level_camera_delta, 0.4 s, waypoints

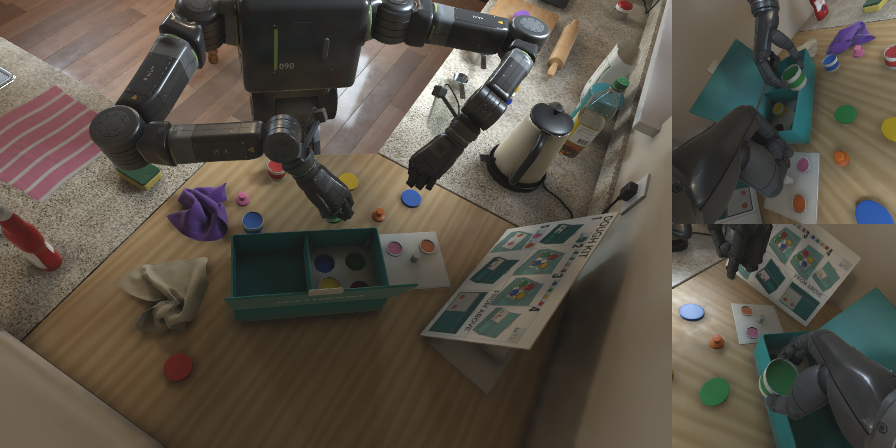R 91 816 555, 9 98 16, 85 1 -53, 45, tips 15 15 124, 24 75 126, 6 75 125, -10 42 56, -22 42 51. L 281 796 622, -7 100 -6, 78 9 61, 0, tips 21 -44 80, 17 -47 124, 6 -44 75, -10 -40 67, -22 -39 60. Base. Camera 988, 10 85 52, 99 -12 0

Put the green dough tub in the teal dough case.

R568507448499514500486t500512499i499494499m500494499r500500500l500500500 L500500500500500501500t500500500i500500500m500500500r500500500l500500500 B500500501
